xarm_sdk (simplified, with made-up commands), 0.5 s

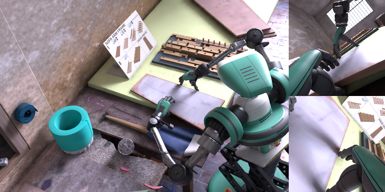R 568 7 55, 6 -12 -99, 95 32 2, 96, tips 17 -14 122, 19 104 125, 4 106 125, -13 107 122, -28 101 104. L 519 199 50, 28 -64 -71, -28 65 -70, 55, tips 14 -11 125, 21 -81 126, 4 -82 125, -13 -82 121, -28 -84 109. Base. Camera -474 965 1445, 60 -36 -71, -61 -78 -12
right.set_servo_cartesian([568.5, 6.7, 55.5, 179.1, 7.7, 108.6])
right.set_gripper_position(850)
right.move_thumb(17.1, -14.1, 122.5)
right.move_index(19.0, 104.0, 124.6)
right.move_middle(3.9, 106.1, 125.5)
right.move_ring(-12.5, 106.7, 121.7)
right.move_little(-27.6, 101.2, 103.9)
left.set_servo_cartesian([518.6, 199.1, 50.1, -135.3, 0.1, -156.6])
left.set_gripper_position(490)
left.move_thumb(14.5, -11.2, 124.7)
left.move_index(21.1, -81.3, 125.8)
left.move_middle(4.5, -81.7, 125.1)
left.move_ring(-12.6, -82.0, 121.5)
left.move_little(-27.9, -83.6, 108.8)
base.move(0.0, 0.0, 0.0)

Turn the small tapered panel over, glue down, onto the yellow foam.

right.set_servo_cartesian([565.9, 13.0, 55.0, 179.2, 7.5, 108.9])
right.move_thumb(27.0, -10.0, 123.6)
right.move_index(27.1, 107.4, 123.7)
right.move_middle(4.4, 106.4, 125.5)
right.move_ring(-12.9, 106.9, 121.7)
right.move_little(-28.3, 104.4, 101.9)
left.set_servo_cartesian([519.3, 199.3, 49.8, -135.0, 0.0, -156.5])
left.set_gripper_position(495)
left.move_thumb(15.1, -10.4, 124.7)
left.move_index(21.0, -81.4, 125.8)
left.move_middle(4.5, -81.9, 125.2)
left.move_ring(-12.6, -82.3, 121.4)
base.move(0.0, 0.1, 0.0)
